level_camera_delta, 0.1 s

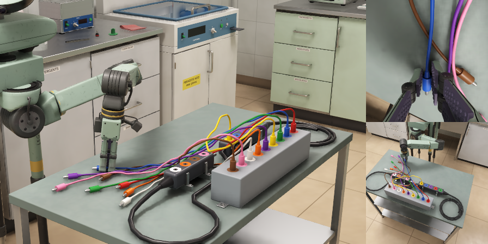R -211 706 1615, -12 99 -2, 6 -1 -100, 14. Base. Camera 1576, 0 33 94, 100 -1 0

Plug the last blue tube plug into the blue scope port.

R500496501501500500486 B500500500
